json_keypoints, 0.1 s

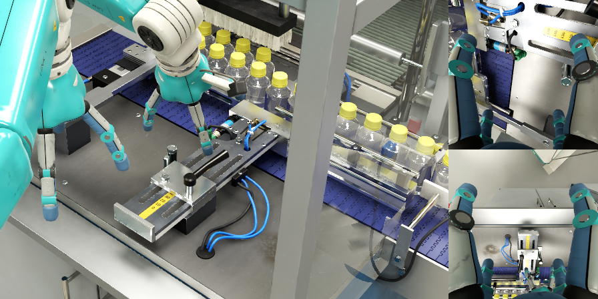R 419 15 1147, 0 0 -100, 0 100 0, 126, tips 0 -73 123, 72 0 123, 0 72 123, -72 0 123. L 597 294 1013, 20 35 -92, 21 -93 -31, 126, tips 0 73 123, 73 0 123, 0 -73 123, -73 0 123. Camera 508 -624 1677, 12 77 -63, 99 -12 4
{"right": {"points": [419.2, 15.0, 1267.5, 419.0, -58.1, 1147.5, 418.8, 88.0, 1147.5], "thumb": [0.0, -72.5, 123.2], "index": [72.4, 0.0, 123.3], "middle": [0.0, 72.4, 123.3], "ring": [-72.4, 0.0, 123.3]}, "left": {"points": [572.9, 251.8, 1122.6, 611.9, 226.1, 990.0, 581.1, 361.6, 1035.3], "thumb": [0.0, 72.7, 123.3], "index": [72.8, 0.0, 123.1], "middle": [0.0, -72.8, 123.1], "ring": [-72.8, 0.0, 123.1]}}

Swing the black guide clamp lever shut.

{"right": {"points": [419.0, 15.1, 1267.6, 418.9, -57.9, 1147.6, 418.7, 88.2, 1147.6]}, "left": {"points": [586.7, 229.1, 1120.9, 625.8, 203.6, 988.4, 595.0, 339.0, 1033.7]}}
